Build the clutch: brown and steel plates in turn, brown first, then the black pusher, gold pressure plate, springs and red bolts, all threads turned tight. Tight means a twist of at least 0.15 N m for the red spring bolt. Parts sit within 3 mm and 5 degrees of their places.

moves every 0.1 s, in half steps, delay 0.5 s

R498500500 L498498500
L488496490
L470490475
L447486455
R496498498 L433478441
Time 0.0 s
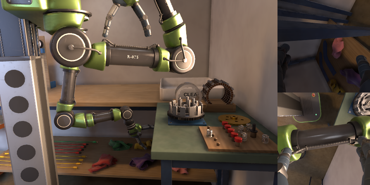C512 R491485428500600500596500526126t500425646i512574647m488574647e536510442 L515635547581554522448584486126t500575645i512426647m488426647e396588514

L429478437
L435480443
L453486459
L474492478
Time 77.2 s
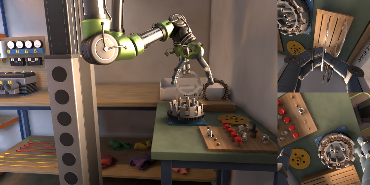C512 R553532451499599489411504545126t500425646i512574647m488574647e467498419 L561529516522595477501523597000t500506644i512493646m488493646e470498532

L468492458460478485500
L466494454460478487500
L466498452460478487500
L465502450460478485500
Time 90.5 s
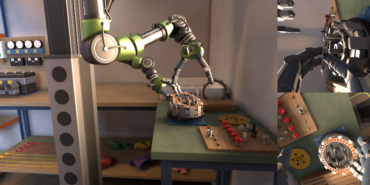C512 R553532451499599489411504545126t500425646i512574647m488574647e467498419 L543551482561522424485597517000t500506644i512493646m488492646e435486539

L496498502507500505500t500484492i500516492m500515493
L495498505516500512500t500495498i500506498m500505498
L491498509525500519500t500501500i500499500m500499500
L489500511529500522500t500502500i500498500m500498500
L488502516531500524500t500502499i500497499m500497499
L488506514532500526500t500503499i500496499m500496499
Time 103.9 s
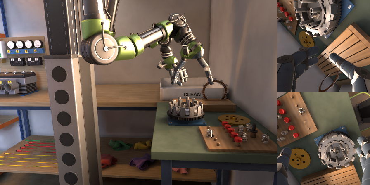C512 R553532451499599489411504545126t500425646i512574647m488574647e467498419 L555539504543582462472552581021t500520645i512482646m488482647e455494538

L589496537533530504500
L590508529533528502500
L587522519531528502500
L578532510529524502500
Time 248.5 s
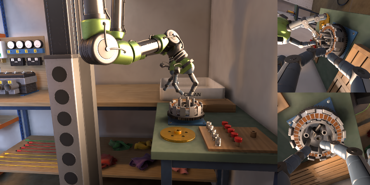C512 R549548472500599510412496547063t500466646i512501642m488590639e467498419 L550539508498548412486587548042t500516645i512496644m488418642e470498526

hold
R512488468506508501500 L500502484510506497500
R528480434513518504500 L500506468521512493500
R542478402519526506500 L501508449531516490500
R548482387523530507500 L500510441537518489500
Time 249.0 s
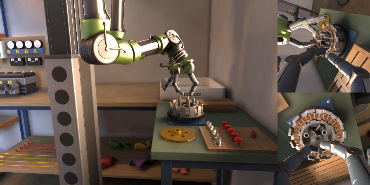C512 R549548472500599510412496547063t500466646i512501642m488590639e467498419 L549539508498548412486587548046t500516645i512496644m488410638e470498526

R551490380527530509500 L502510439537518487500
R553494378529530508500 L502512439539520487500
R553496378531528508500 L504512441537520487500
R553496380529528508500 L504512441537520489500
R550494387529526506500 L502512439537520489500
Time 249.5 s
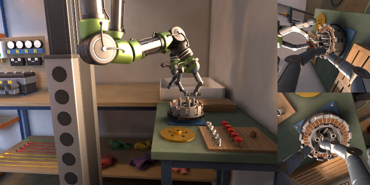C512 R553545464499599516416491554063t500466646i512501642m488590639e466498418 L550540504494556418491582557047t500516645i512496644m488409638e469498527

R542494402525522507500 L500512439539520489500
R528494434517514504500 L500512439539520487500
R512496468 L500512439537520487500
L500512439537520487500
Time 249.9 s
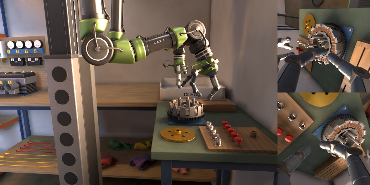C512 R562544443498594534428475565063t500466646i512501642m488590639e466498419 L550543493490575434505566575047t500516645i512496644m488409638e470498531

L500512439537520489500
L500512439537520489500
L502512441537520489500
R498500500 L503512443535518487500
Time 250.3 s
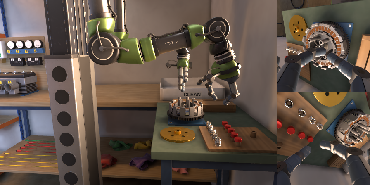C512 R570543426500587549438461569063t500466646i512501642m488590639e474498419 L551545483489589455519546586046t500516645i512496644m488409638e477498531

L501510449531516490500
L498506466519510493500
hold
hold
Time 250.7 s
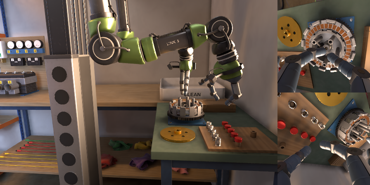C512 R571543425500587550439461569063t500466646i512501642m488590639e474498418 L551548474491596475531527591046t500516645i512496644m488409638e485498525

hold
hold
L500500502
R500498502
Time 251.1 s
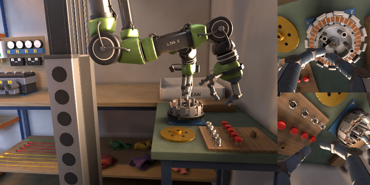C512 R571543425500587549439461569063t500466646i512501642m488590639e474498418 L552550464496600497542504590046t500516645i512496644m488409638e492497516

R501498504
hold
hold
hold
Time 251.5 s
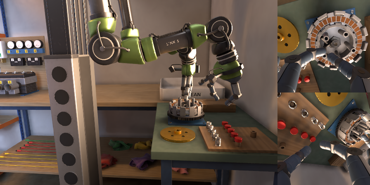C512 R571543425500587549439461569063t500466646i512501642m488590639e474498418 L552550464497600498543503590046t500516645i512496644m488409638e492497516

Lt500496500
hold
Lt500497500
hold
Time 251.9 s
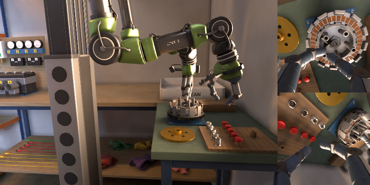C512 R571543425500587549439461569063t500466646i512501642m488590639e475498418 L552550464497600498543504590046t500516645i512496644m488409638e492497516

hold
hold
hold
hold
hold
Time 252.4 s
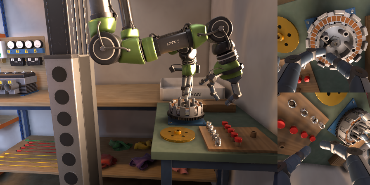C512 R571543425500587549439461569063t500466646i512501642m488590639e475498418 L552550464497600498543504590043t500512645i512496644m488409638e492497516

hold
hold
L498500502
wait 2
L499506506500498502500
L499512510501496504500
L499522510501494504500
L499526508499492504500
L499530504499494504500
L500528502499494504500
L500524500
L500518500
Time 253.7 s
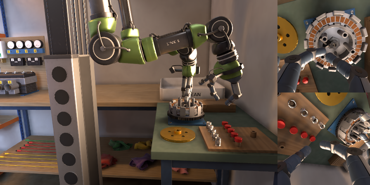C512 R571543425500587549439461569063t500466646i512501642m488590639e475498418 L552552465495600498541504591043t500512645i512496644m488409638e492497516

L498512500
hold
hold
Lt500502501
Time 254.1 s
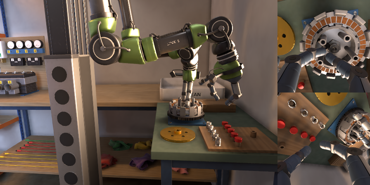C512 R571543425500587549439461569063t500466646i512501642m488590639e475498418 L553557465493600497538506592043t500512645i512496644m488409638e493497516

hold
Lt500503501
L496500502500502498500t500504501
L496500502498504498500
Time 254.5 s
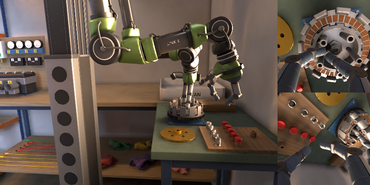C512 R571543425500587549439461569063t500466646i512501642m488590639e475498418 L553559465492600497537506593042t500512645i512496644m488409638e493497515

L498502502498506496500t500504501
L498502502498506496500
L498502500498506496500
L498502500496506499500
L498504500496506499500t500503501
L498506502t500501501
L498508502t500500501
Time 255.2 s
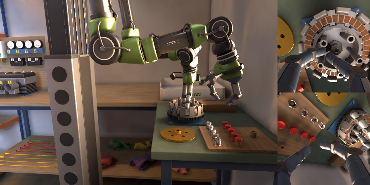C512 R571543425500587550439461569063t500466646i512501642m488590639e475498418 L552559465493600496539506592043t500512645i512496644m488409638e492497516

Lt500500501
L498504502
hold
Lt500503500
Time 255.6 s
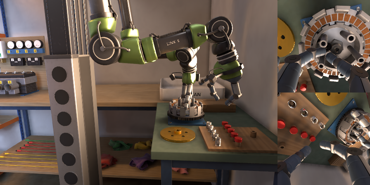C512 R571543425500587549439461569063t500466646i512501642m488590639e475498418 L553559465495600495543507590043t500513645i512496644m488409638e491497517

Li500499500
Lt500503500
Lt500503501i500498501
Lt500498500
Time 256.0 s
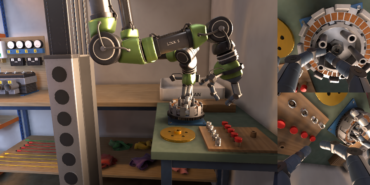C512 R571543425500587549439461569063t500466646i512501642m488590639e475498418 L553560465495600495544507590042t500511646i512496644m488409638e491497517

hold
hold
Lt500498500
Li500499501
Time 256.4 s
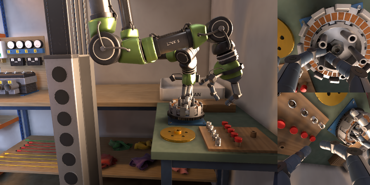C512 R571543425500587550439461569063t500466646i512501642m488590639e475498418 L553560465495600494544507590042t500512645i512496644m488409638e491497517

Li500500501
Lt500498500
Li500501500
Lt500498500
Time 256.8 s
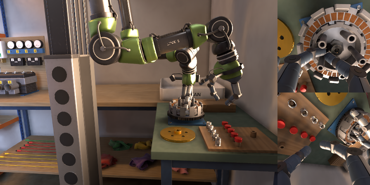C512 R571543425500587549439461569063t500466646i512501642m488590639e475498418 L553560465495600494543507590040t500510645i512495644m488409638e491497517

Lt500498500
hold
hold
Lt500502499i500499500
hold
hold
Lt500503500i500498501
Lt500505501
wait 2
Lt500502501i500498501
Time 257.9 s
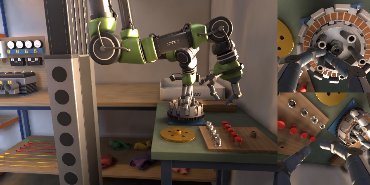C512 R571543425500587549439461569063t500466646i512501642m488590639e475498418 L553561465495600494543507590040t500510645i512496644m488409638e491497517

Lt500501501
Lt500500501
Lt500499501i500500501
Lt500500501i500501500
Lt500501501i500502500
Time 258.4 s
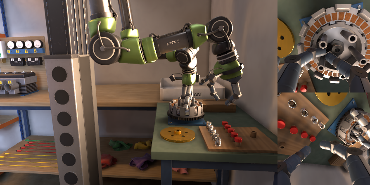C512 R571543425500587549439461569063t500466646i512501642m488590639e475498418 L553560465495600494544507590042t500511645i512495644m488409638e491497517

Lt500503501i500502499
Lt500504501i500503499
L498494502
L498488502i500501499
L498484502i500499500
L496484502t500502500
L496488502
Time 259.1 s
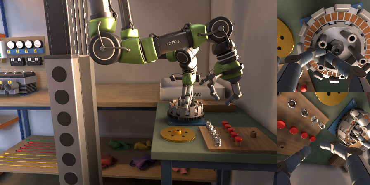C512 R571543425500587549439461569063t500466646i512501642m488590639e475498418 L553560465495600494544507590042t500511646i512495645m488409638e491497517

Lt500499499
hold
hold
Lt500502499i500504498
